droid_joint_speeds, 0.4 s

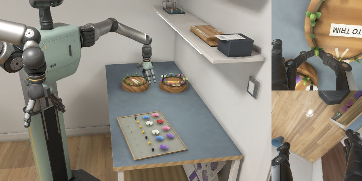R joints -16 135 26 124 -66 37 59, 420 -324 393, 0 0 -100, 0 100 0, 126, tips 0 -75 145, 23 74 147, 0 74 147, -23 74 147. L joints 87 111 -115 74 -63 9 32, 144 766 86, 0 0 -100, -93 38 0, 7, tips 0 13 144, 23 -85 143, 0 -12 146, -23 -87 142. Torso joints 830. Base. Camera 1249 -820 944, -54 71 -45, 80 60 -1

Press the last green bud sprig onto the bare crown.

[0.00, 0.00, 0.00, 0.00, 0.00, 0.00, 0.00, 0.00, 0.000, 0.000, 0.000, 0.000, 0.000, 0.000, 0.000, 0.000, 0.000, 0.000, 0.000, 0.000, 0.00, 0.00, -0.03, -0.01, 0.03, 0.01, 0.00, 1.00, 0.000, 0.000, 0.000, 0.000, 0.000, 0.000, 0.000, 0.000, 0.000, 0.000, 0.000, 0.000, 0.000, 0.000, 0.000, 0.000]
